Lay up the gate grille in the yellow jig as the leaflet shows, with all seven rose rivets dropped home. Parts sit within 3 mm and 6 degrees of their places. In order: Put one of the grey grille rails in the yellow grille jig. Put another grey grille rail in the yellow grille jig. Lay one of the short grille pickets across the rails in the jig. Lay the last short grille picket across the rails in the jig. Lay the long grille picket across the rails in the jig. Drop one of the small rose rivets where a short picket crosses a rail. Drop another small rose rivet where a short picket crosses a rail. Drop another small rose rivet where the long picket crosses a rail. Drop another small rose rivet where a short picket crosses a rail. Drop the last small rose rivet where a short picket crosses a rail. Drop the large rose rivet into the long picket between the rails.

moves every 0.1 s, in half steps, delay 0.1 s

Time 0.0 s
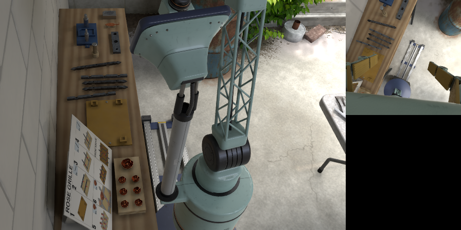C550 R516777595485598516589507545176e560622494

hold
B496500500
B485500500
B469500500
B455500500
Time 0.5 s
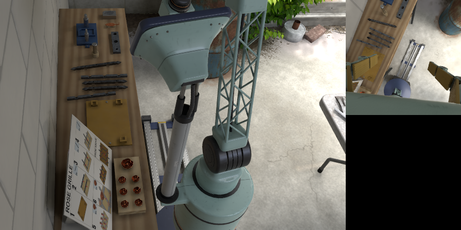C550 R516777592485598515589507545176e560622492

B447500500
B444500500
B446500500
B453500499
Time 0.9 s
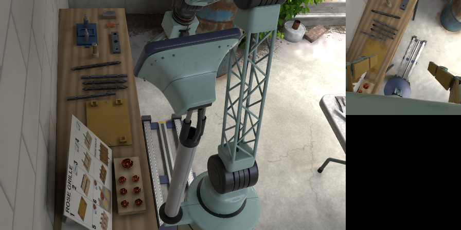C550 R520777570485598516589507545176e564622472

B466500499
B481500500
hold
hold
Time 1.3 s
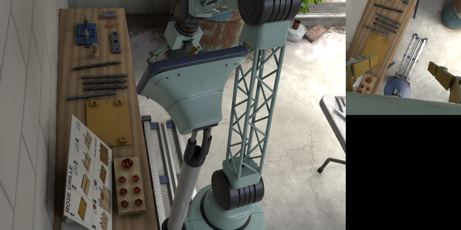C550 R523777558485597517589506545176e567622456

hold
hold
hold
hold
R486508502
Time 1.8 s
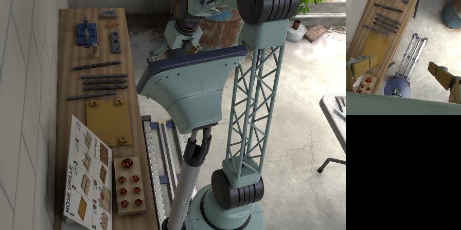C550 R523777559485598516589507545176e567622457

R469518504500498500500
R446534510502492499500
R428544514503484501484
R415550515503474501500
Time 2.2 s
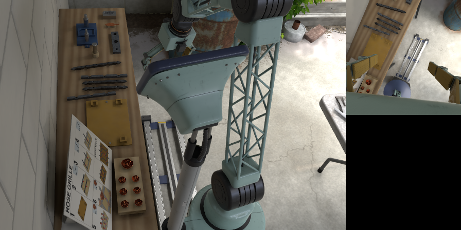C550 R515781560485598516588506548176e564623461

R413550516503468503466
R416548512506462504500
R420548512506460504473
R422544512504460505500
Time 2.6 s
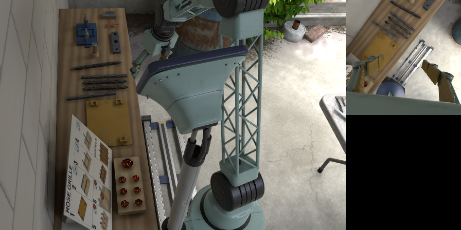C550 R497792562482597514574504567137e553629472

R423544513504462505469
R423544513505462507500
R423544513505462507469
R423544513505462507500
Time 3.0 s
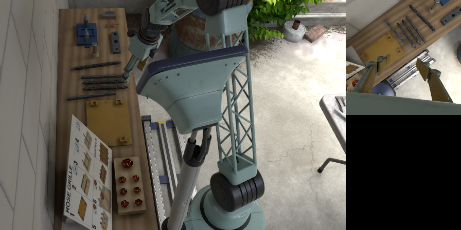C550 R482801565477597510553503585097e544635482

R420546512505460507469
R423546513503460507500
R423544513503460507469
R423544513503462507500
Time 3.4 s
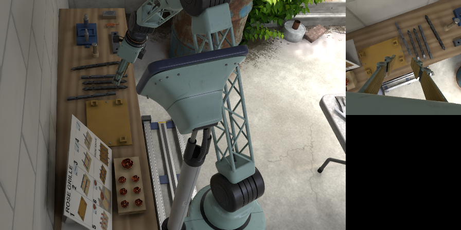C550 R466811567473596505527503596057e534643492

R422544512504462509474
R421544514504462509500
R421546514503460507500
R419552515503462507500
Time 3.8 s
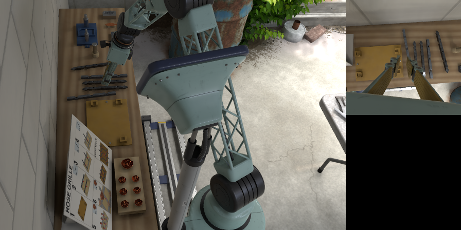C550 R450820570470595498500502600025e523654501

R419558515501464508500
R425568513501472508500
R435576511501480508500
R461568506502490506500
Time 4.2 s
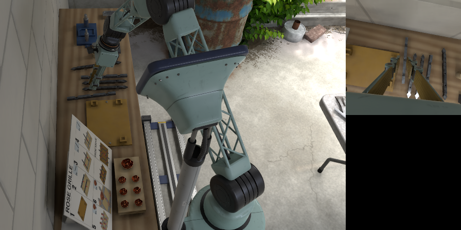C550 R434833572469595491477502597025e512668511

R482552503
R496528502
R499512503
hold
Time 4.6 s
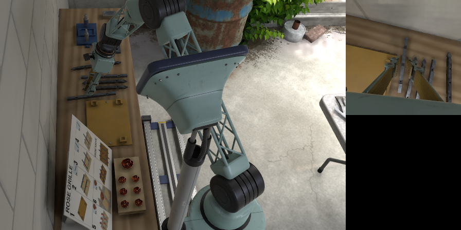C550 R431842573468594490474501597025e506676516

R500500500
hold
hold
hold
R494512501
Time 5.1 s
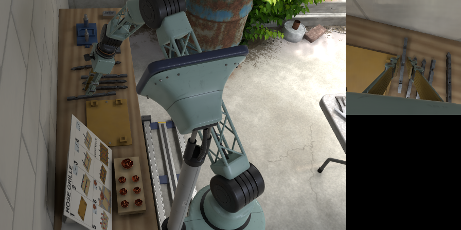C550 R431842573467594491474500597025e506676516

R489524500
R491534499500498500500
R497530499
R500524500
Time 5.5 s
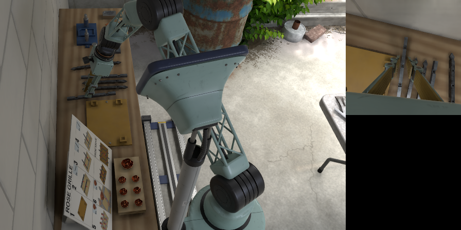C550 R429847573468594491473500596025e504679518

R500518500
R500510500
hold
hold
